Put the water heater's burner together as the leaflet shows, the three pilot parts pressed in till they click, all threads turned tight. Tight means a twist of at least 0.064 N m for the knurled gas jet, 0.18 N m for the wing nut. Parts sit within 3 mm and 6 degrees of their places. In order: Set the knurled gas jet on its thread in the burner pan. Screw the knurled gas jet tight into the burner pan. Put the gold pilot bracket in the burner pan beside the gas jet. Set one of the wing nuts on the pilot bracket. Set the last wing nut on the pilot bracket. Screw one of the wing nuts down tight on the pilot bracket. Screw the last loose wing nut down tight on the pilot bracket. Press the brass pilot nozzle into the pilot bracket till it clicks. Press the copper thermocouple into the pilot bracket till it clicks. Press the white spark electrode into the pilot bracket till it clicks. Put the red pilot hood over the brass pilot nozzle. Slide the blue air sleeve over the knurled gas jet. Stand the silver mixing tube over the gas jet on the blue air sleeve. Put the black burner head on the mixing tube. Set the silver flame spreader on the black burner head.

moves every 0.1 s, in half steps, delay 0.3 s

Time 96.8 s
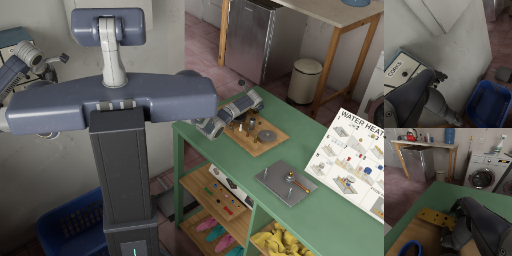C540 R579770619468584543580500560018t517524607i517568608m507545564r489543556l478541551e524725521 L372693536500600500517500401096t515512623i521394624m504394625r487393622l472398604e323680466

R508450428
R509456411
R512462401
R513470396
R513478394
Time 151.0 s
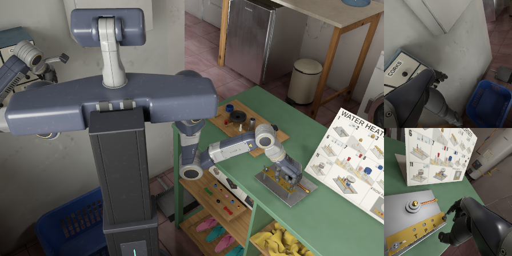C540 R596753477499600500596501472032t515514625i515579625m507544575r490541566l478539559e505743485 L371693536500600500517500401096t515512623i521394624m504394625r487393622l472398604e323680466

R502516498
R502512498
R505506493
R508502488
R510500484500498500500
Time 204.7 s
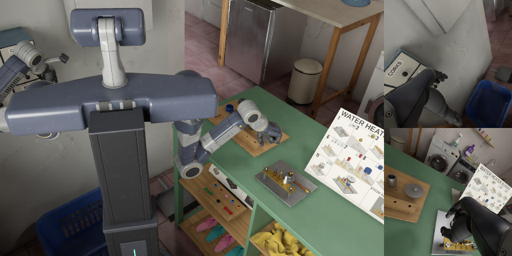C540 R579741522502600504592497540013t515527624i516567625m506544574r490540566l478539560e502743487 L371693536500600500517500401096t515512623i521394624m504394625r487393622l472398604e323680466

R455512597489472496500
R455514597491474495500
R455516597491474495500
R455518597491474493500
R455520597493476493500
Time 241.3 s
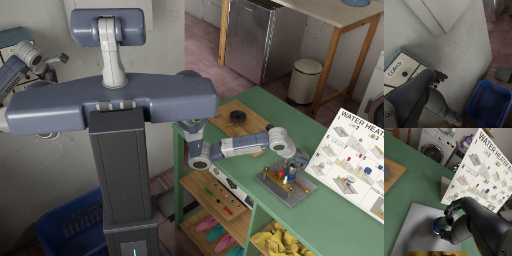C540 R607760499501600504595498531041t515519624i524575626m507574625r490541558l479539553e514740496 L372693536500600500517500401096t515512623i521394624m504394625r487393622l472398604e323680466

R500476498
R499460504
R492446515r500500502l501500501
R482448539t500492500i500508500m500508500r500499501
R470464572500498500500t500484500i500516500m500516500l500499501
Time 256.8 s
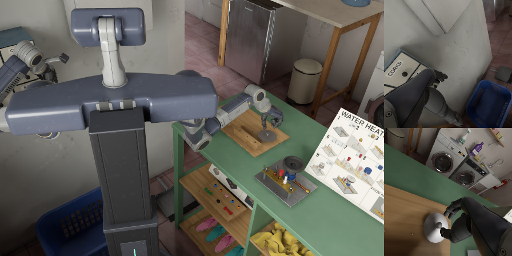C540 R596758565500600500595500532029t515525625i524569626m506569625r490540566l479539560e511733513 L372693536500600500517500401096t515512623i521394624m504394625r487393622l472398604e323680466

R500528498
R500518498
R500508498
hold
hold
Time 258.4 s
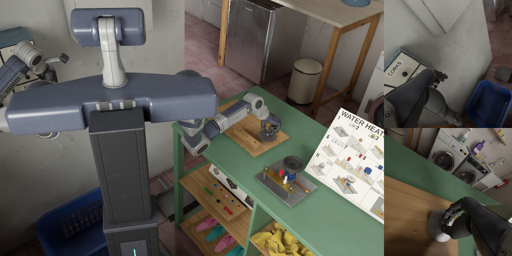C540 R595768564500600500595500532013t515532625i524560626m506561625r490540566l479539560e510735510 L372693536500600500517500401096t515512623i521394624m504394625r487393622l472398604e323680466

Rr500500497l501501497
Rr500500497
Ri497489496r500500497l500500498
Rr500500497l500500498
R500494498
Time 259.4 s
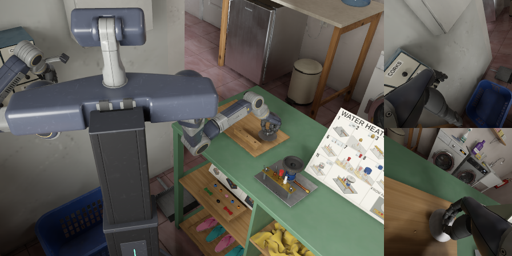C540 R595765564500600500595500532010t515534624i523560626m505560625r490541558l479541552e510735511 L372693536500600500517500401096t515512623i521394624m504394625r487393622l472398604e323680466

R510428450499504504500
R515432431497506509500i498488496r500501499
R519440418498506511500
R519454410496508511500
R520464403496510513500e533484513
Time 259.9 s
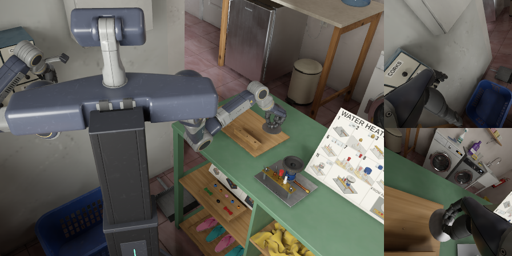C540 R597747554497600499596503529010t515535624i523560626m505560625r490542557l478542551e514732514 L371693536500600500517500401096t515512623i521394624m504394625r487393622l472398604e323680466

R522472401496510513500e536482510
R522480399496508513500
R522486399496508513500
R522492399498510512500
R521498405498508511500
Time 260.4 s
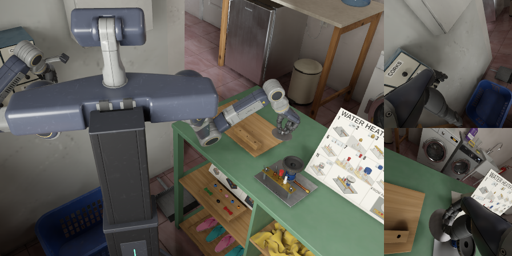C540 R602738528486599497597514521010t515535624i524560626m505560625r490542556l478542551e523728516 L372693536500600500517500401096t515512623i521394624m504394625r487393622l472398604e323680466

R516502416499506508500
R512504429499504504500
R509508446498502502500
R506510463
R504506477
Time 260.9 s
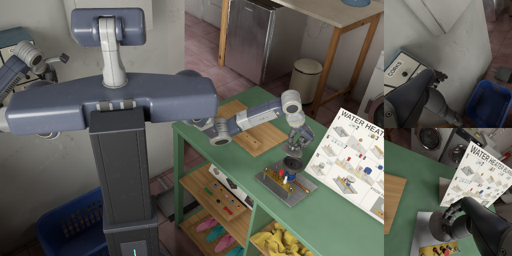C540 R607737504477597497596523515010t515535624i524560626m505560625r490542556l478542551e534725513 L372693536500600500517500401096t515512623i521394624m504394625r487393622l472398604e324680466

hold
hold
hold
R500512498506502501500
R499524496512504502500
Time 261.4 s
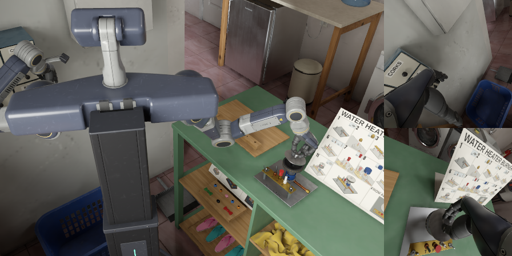C540 R608739499477597496596524514010t515535624i524560626m505560625r490542556l478542551e535726511 L372693536500600500517500401096t515512623i521394624m504394625r487393622l472398604e323680466

R499522496510502500500
R500512498
R502506500
R502504500
R504504497
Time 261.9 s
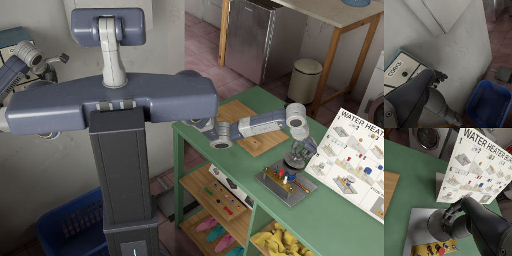C540 R608743499476597503596523514010t515535624i524560626m505560625r490542556l478542551e534727510 L372693536500600500517500401096t515512623i521394624m504394625r487393622l472398604e323680466

R506504497501500496500
R502502498502500489500
R496502499503500483500
R493504497503500481500
R493504497503500483500
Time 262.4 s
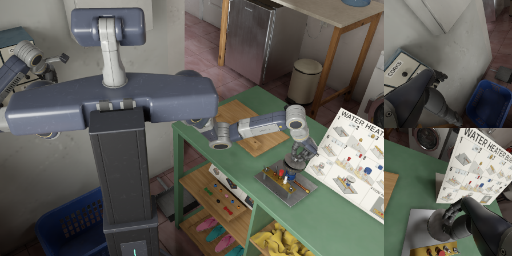C540 R609745499480598503597520515010t515534624i524560626m505560625r490542556l478542551e532728509 L372693536500600500517500401096t515512623i521394624m504394625r487393622l472398604e324680466

R493504497502500486500
R493504497502500488500
R493506497502500489500
R493504497502500489500
R496504499
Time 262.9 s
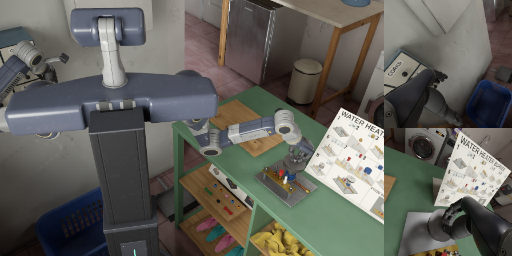C540 R608746499495600505599505515010t515534624i523560626m505560625r490542556l478542551e523734506 L372693536500600500517500401096t515512623i521394624m504394625r487393622l472398604e323680466

hold
hold
Rt501515495i499490496m500494497
Rt500505499i500497499m500498499
Rt500499500i500501500m500501500
Rt500498500i499503500m500502500
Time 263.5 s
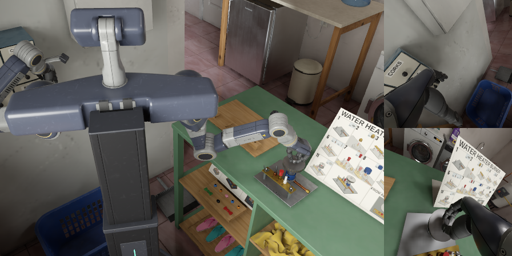C540 R607747499499600506599500515010t515534624i524559626m505560625r490542556l478542551e519736504 L371693536500600500517500401096t515512623i521394624m504394625r487393622l472398604e323680466

Rt500497500i499504500m500503500
Rt500496500i499504500m500504500
Rt500492500i500508500m500509501r500500503l500499501
Rt501494500i500506500m501507501r500499504l500498505
Rm501503501r500498507l500499504
Rm501500500l500499503
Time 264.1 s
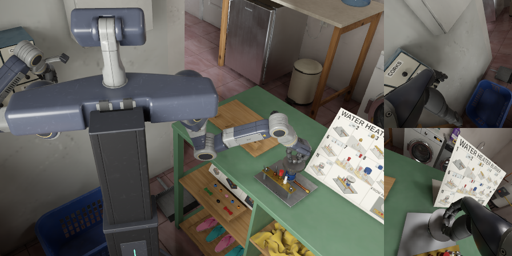C540 R607747499499600506599500515022t514529625i523565626m505565625r490542557l478541551e519736504 L372693536500600500517500401096t515512623i521394624m504394625r487393622l472398604e323680466

R500496498i500499500r500500504l500500502
R500486498r500500502
R499472496t500497500i500503500m500503500r500500502l501500502
R489454494t500488500i500512500m500512500r500500502
R476440492t500485500i500515500m500515500l501500502
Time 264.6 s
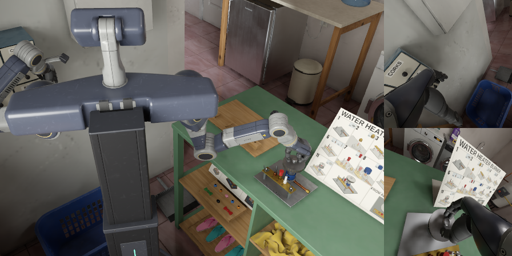C540 R607746499499600506599500515029t515525625i523569626m506569625r490541564l478540557e520736504 L372693536500600500517500401096t515512623i521394624m504394625r487393622l472398604e323680466

R460430491r500500501
R447428487
R445436487l500499501
R451448488
R462464490
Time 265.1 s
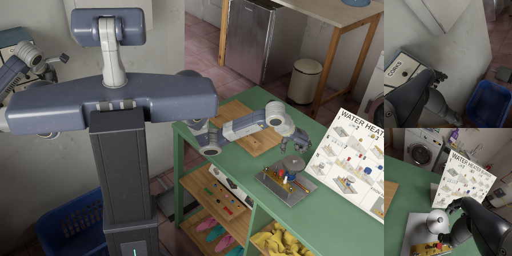C540 R599730497500600506599499515059t515510625i523584626m506584626r490540566l479540559e524733508 L372693536500600500517500401096t515512623i521394624m504394625r487393622l472398604e323680466

R474476492
hold
R497496496
R500500498
hold
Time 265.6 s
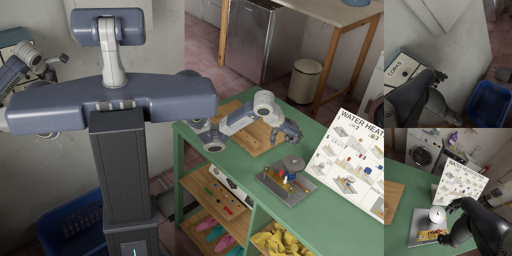C540 R590721495500600506599499515060t515509625i523584626m506584625r490540566l479539560e527730509 L371693536500600500517500401096t515512623i521394624m504394625r487393622l472398604e323680466

hold
hold
hold
hold
hold
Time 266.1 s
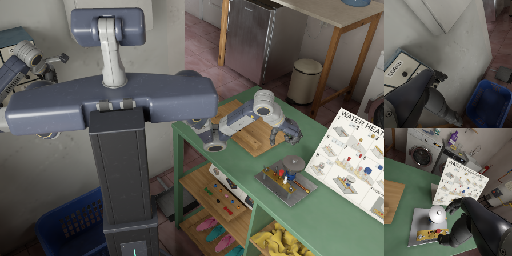C540 R590721495499600506599500515060t515509625i523584626m506584625r490540566l479539560e528730510 L372693536500600500517500401096t515512623i521394624m504394625r487393622l472398604e324680466

hold
hold
hold
hold
hold
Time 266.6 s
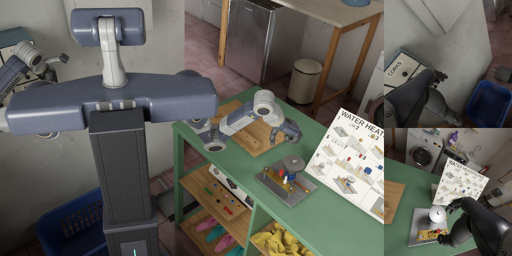C540 R590721495499600506599500515060t515509625i523584626m506584625r490540566l479539560e528730510 L372693536500600500517500401096t515512623i521394624m504394625r487393622l472398604e324680466

done
